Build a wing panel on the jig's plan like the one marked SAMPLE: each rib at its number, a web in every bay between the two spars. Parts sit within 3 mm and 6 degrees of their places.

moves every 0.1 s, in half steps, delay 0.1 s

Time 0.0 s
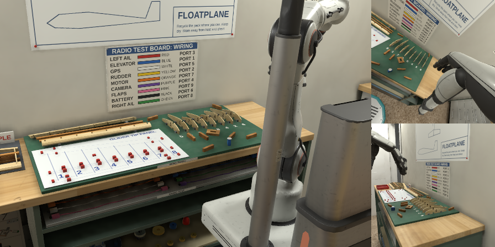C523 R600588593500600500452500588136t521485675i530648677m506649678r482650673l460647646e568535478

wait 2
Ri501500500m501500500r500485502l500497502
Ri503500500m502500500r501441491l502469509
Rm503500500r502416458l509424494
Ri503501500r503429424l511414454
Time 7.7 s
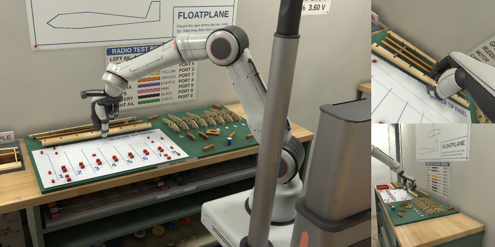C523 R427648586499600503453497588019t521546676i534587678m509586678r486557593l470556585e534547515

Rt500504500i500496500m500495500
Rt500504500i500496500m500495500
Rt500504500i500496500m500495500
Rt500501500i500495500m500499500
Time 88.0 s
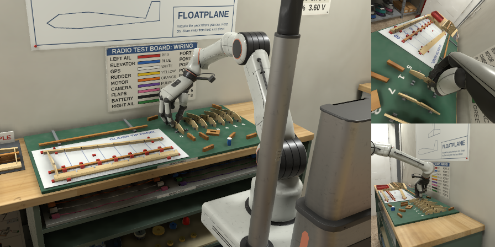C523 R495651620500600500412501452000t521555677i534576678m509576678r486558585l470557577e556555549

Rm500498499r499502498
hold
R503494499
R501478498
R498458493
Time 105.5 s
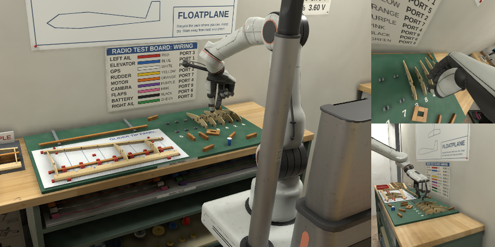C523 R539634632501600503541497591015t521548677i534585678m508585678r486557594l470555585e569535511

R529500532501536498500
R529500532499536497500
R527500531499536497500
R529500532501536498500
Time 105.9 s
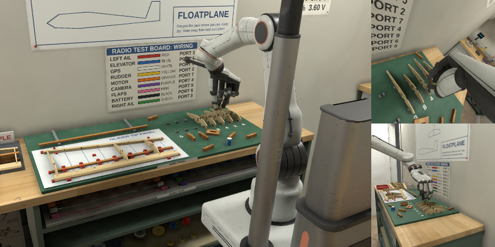C523 R546634640502600502567497574015t521548677i534585678m508585678r486557594l470555585e565538520

R534502536501536498500
R538504541499536497500
R546512550499530497500
R551518554501524498500
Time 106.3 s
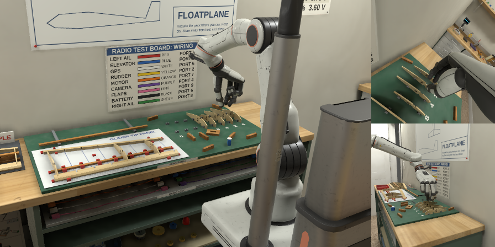C523 R554635649503600501584497554015t521548677i534585678m508585678r486557594l470555585e562544533

R540524538501514498500
R521524518
R507514505
R502502501
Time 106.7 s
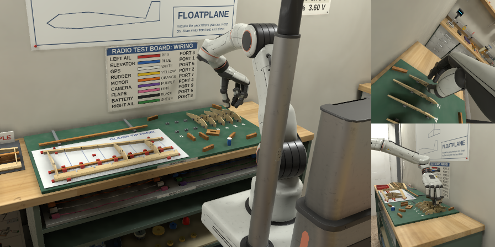C523 R560640655504600501587497549015t521548677i534585678m508585678r486557594l470555585e562547540

hold
hold
hold
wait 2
R499500497
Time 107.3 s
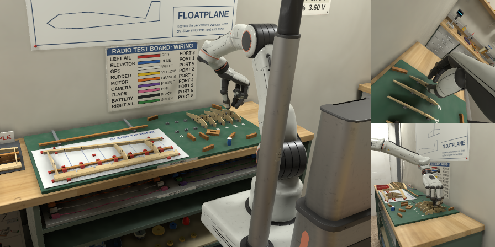C523 R560640655504600501587496549015t521548677i534585678m508585678r486557594l470555585e562547540

hold
hold
hold
R504506501502502501500
R507516505
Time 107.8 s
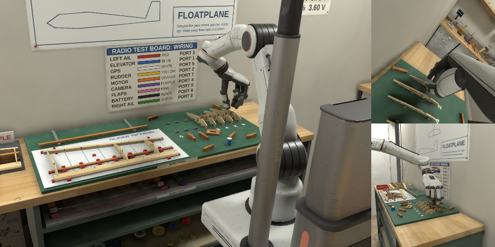C523 R560641655504600502588496548015t521548677i534585678m508585678r486557594l470555585e562548540

R506522502501502503500
R503522499501504503500
R501520498
R501518498
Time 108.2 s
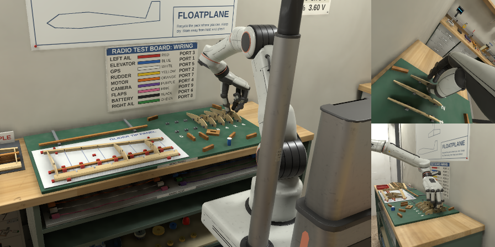C523 R560646656503600502588497547015t521548677i534585678m508585678r486557594l470555585e562549542

hold
R501500498
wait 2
Rt500507499i500494500m500496500
hold
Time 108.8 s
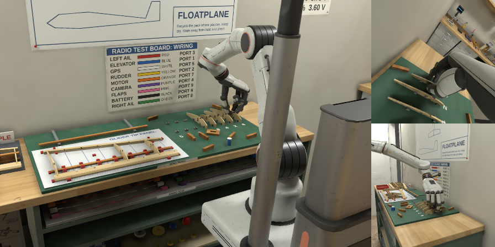C523 R560647656503600502588496547015t521548677i534585678m508585678r486557594l470555585e561549542

Ri499494499m500495500
Rt500504500i499494499m500495500
Ri500495500m500495500
Rt500501500i500498500m500495500
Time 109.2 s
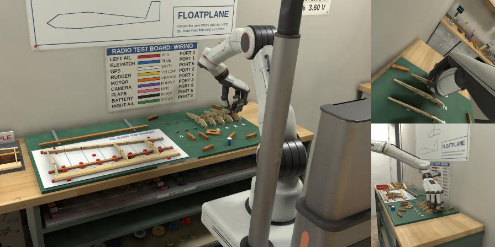C523 R560647656503600502588496547001t521555677i534577678m508578678r486557594l470555585e561549542

Rm501500500
Rt501505498i499498499m500499499r500500498l500500498
Rt501506498r500500496l501500496
Rr500500496
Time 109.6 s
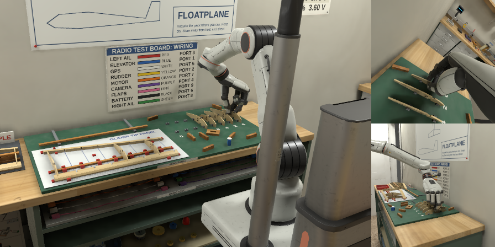C523 R560647656503600502588496547000t521555676i534577678m509577678r486557593l470555584e561549542

Rm500498499r500500496l501501496
Rr500500496l501501497
R501488498i499497499r500501496l500501497
R501468498
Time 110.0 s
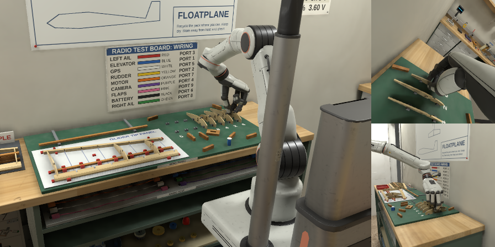C523 R560647656503600502588496547000t521556676i534577678m509577678r486557587l470556579e561549542

R488448485r500501498l500501498
R468440465r499502498
R448446445
R434466430499500497500
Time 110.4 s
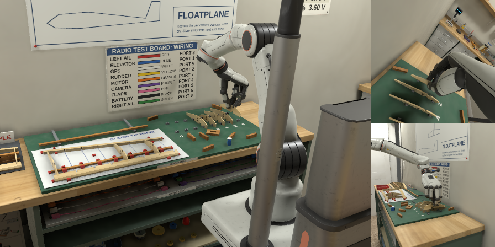C523 R555636651503600503588496547000t521556676i533577678m509577678r486559584l470557576e561545534

R428486423
R424496422
R425498420498500499500
R427500420
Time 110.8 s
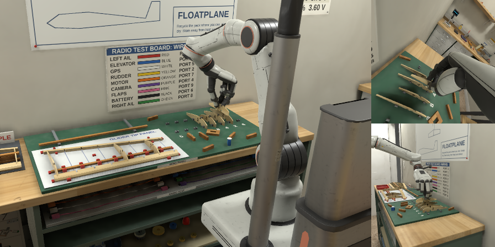C523 R539633635504600504588495547000t521556676i533576678m509577678r486559584l469557576e558541525

R427500420
R427500420
R427500420498500499500
R425502420
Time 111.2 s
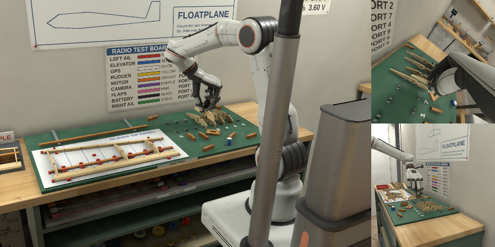C523 R523633618504600504588494547000t521556676i533576678m509577678r486559584l469557576e555540519

R425502420
R427500420
R427500420496500499500
R426502422
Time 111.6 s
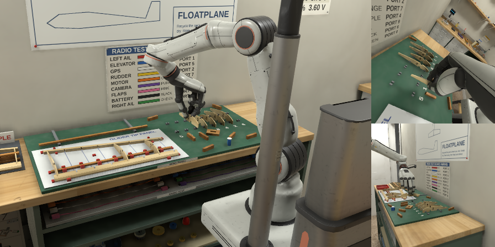C523 R506633601505600504588493546000t521556676i533576678m509577678r486559584l469557576e550540515

R424502422
R426500422
R428500423498500499500
R428502423
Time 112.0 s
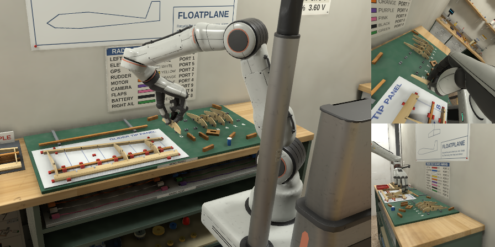C523 R487633582507600504588492546000t521556676i533576678m509577678r486559584l469557576e543542512

R424504422
R426504422
R429508426
R435518432
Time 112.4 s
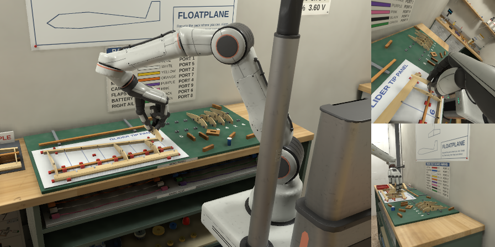C523 R471634565507600504588492546000t521556676i533576678m509577678r486559584l469557576e533546509

R451524446
R471528468499498502500
R490522488
R499510496497500501500
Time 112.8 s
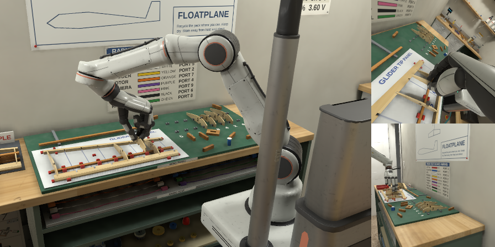C523 R463639557507600504588492547000t521556676i533576678m509577678r486559584l469557576e527549508

hold
hold
hold
hold
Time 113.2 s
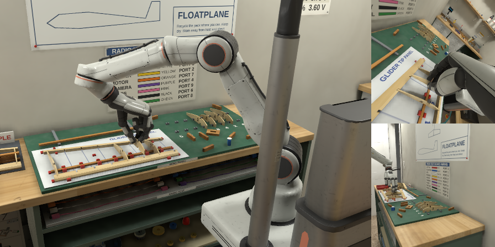C523 R463640557507600503588493547000t521556676i533576678m509577678r486559584l469557576e527550508

hold
Rt500504499m500497499
R504498501
hold
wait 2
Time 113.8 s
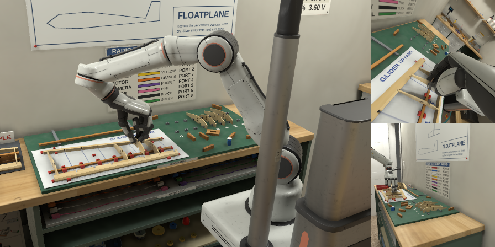C523 R463640557507600503588493547000t521555676i533576678m509577678r486559584l469557576e527549508

R503500499501500503500
R505504498502502505500
R507506498502502505500
R504506499
R503508499502500501500
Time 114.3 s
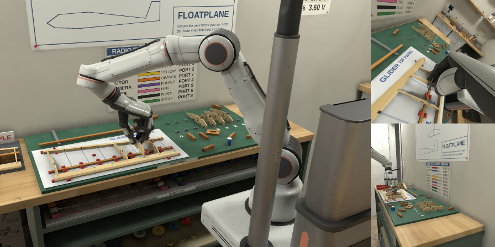C523 R463642557504600504589495546000t521555676i533576678m509577678r486559584l469557576e529548508

R502508501
R503508499
R503508499
R503510499
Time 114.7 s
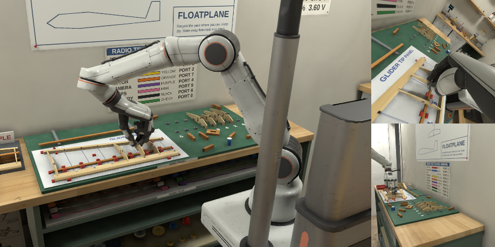C523 R463644557504600505589494546000t521555676i533576678m509577678r486559584l469557576e528549508

R503508499
R504508499
R504508499
R503506499
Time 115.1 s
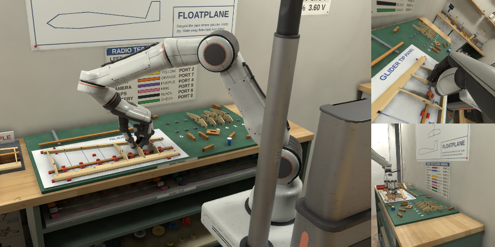C523 R464646557504600505589494546000t521555676i533576678m509577678r486559584l469557576e528549508

hold
hold
hold
Rt500502499i500499499m500499499
R502496501t501500500i500500501m500499500
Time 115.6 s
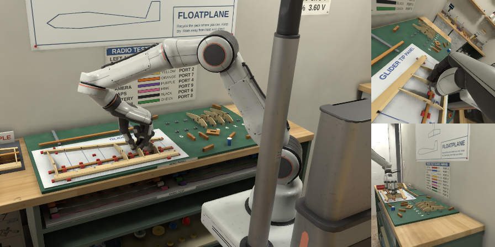C523 R463647557504600505589494546000t521555676i533576678m509577678r486559584l469557576e527549508

R502494501t500499500i500501500m500501500
R503494499t500498500i500502500m500502500
R503490499t500498500i500503500m500503500
R504484499t500497500i500503500m500503500
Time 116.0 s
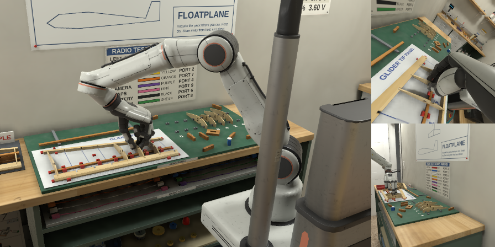C523 R463646557504600505589494546003t521554676i533578678m509578678r486559584l469557576e528549508

R508466503500498500500t500495500i500506500m500506500r500500503l500499502
R515452505500496500500r500501504l500500504
R529456513500484500500r500501505l500500504
R541470517498472499500r500500503l500500504
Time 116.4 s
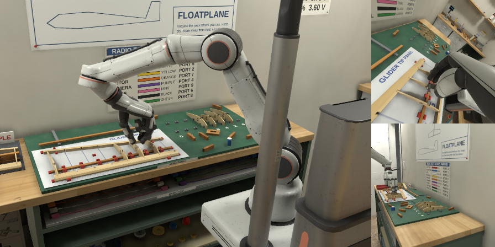C523 R465638558503600505587494549014t521549676i533584678m509584678r486560587l469557579e534545506

R543480517498466499500r500500503
R537486515500464500500r500499502
R536490513500464500500r500499502l501500502
R534494512500466500500r500499502l501499501
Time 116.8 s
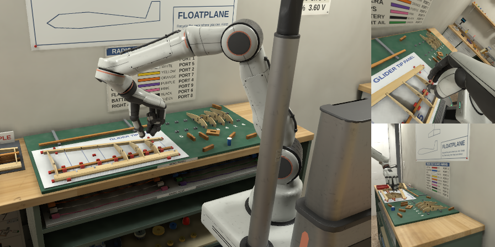C523 R474634562502600505571495570015t521548676i533585678m509585678r486559591l469557582e547539503

R535494515502466501500r500499502l501499501
R535496515502464501500l501499501
R533496514499464502500r500499501
R534498512499464502500r500499501
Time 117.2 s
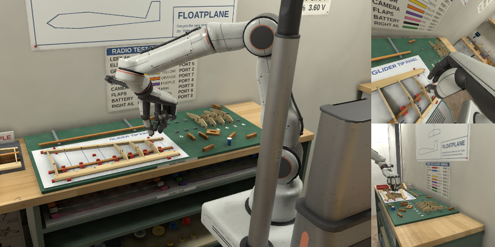C523 R481634565501600505550495587015t521548676i533585678m509585678r486558593l470556584e561535499

R536498513500466500500
R535498515500466500500
R535496515500466500500
R533496514502466501500
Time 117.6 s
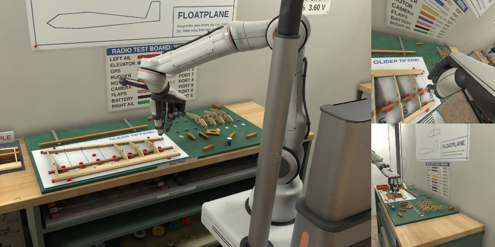C523 R488634569500600504524496597015t521548676i533585678m509585678r486557594l470555584e575533494

R533498514501466503500
R535498515499464502500
R535498515500464500500
R534498517500466500500
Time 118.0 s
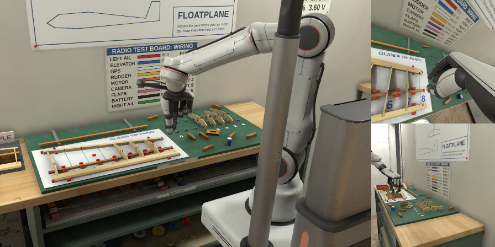C523 R496634572499600503493497600015t521548676i533585678m509585678r486557594l470555584e586534488

R533498516499466502500
R533496514501466503500
R533496514502466501500
R533498516500466500500
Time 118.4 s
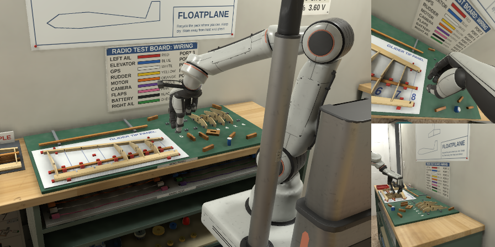C523 R502634575498600503470497595015t521548676i533585678m509585678r486557594l470555584e592535480

R531498515499470502500
R527496514501474503500
R525498513502476501500
R525498513501478498500
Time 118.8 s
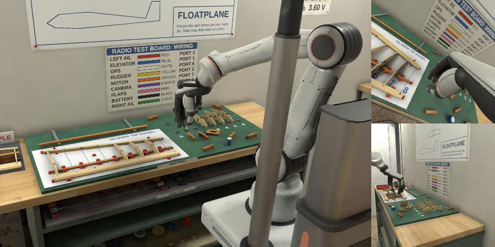C523 R508633578498600502449497586015t521548676i533585678m509585678r486557594l470555584e591536474

R525498513500478500500
R524500511500476500500
R524500511500474500500
R528500512500472500500
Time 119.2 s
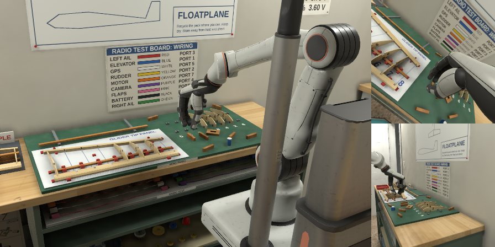C523 R513634580498600502434497575015t521548676i533585678m509585678r486557594l470555584e588536473

R531500515500470500500
R534500517501468498500
R543498522501468498500
R554500526498470499500
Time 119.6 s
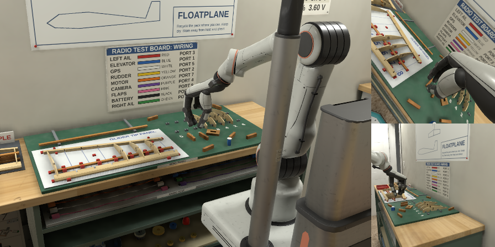C523 R520633583498600502418497558015t521548676i533585678m509585678r486557594l470555584e582535476

R574500535498480499500
R591504543498490499500
R594506545
R593514544
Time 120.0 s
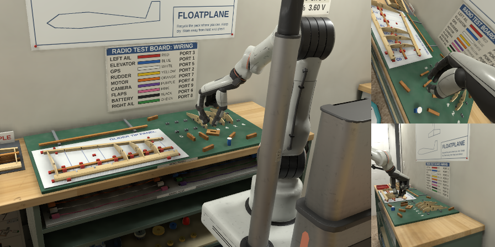C523 R539634592496600501412496547015t521548676i533585678m509585678r486557594l470555584e577533485

R588528540
R573540533
R546542519
R523536508
